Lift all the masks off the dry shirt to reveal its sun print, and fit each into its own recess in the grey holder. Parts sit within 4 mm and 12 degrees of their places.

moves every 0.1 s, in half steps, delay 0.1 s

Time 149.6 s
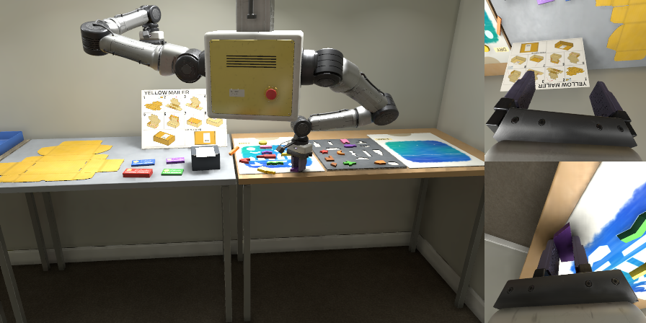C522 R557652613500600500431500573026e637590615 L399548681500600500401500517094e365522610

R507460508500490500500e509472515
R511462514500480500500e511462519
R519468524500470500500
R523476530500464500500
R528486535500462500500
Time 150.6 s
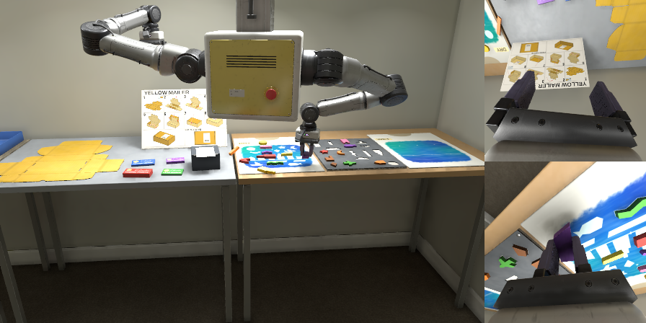C522 R568643628500600500403500525025e645571618 L399548681500600500401500517094e365522610

R528500539500460500500
R527500537500460500500
R527498537500460500500
R530500538500460500500
R530500538500460500500
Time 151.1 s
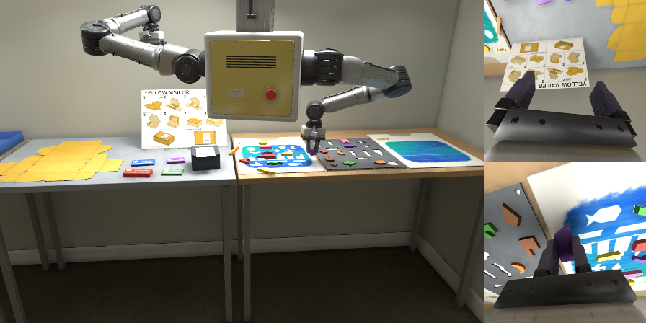C522 R575643638500600500401500489025e647563617 L399548681500600500401500517094e365522610

R530500538500462500500
R530500538500462500500e502474503
R528500539502460499500e501472506
R528498539502460499500
R529500536499460498500
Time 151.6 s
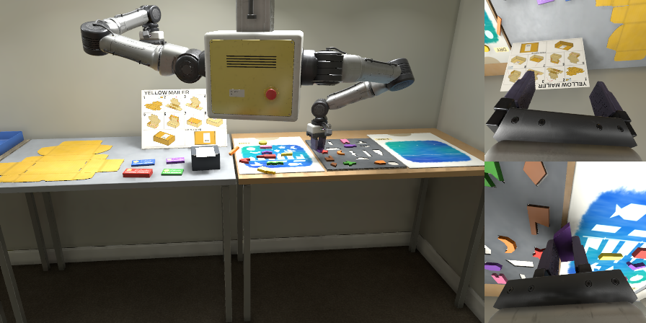C522 R583643648500600500411500455025e648557618 L399548681500600500401500517094e365522610

R529500536500460500500
R528500539500460500500
R528498539500460500500
R530500538500460500500
R529500536500460500500
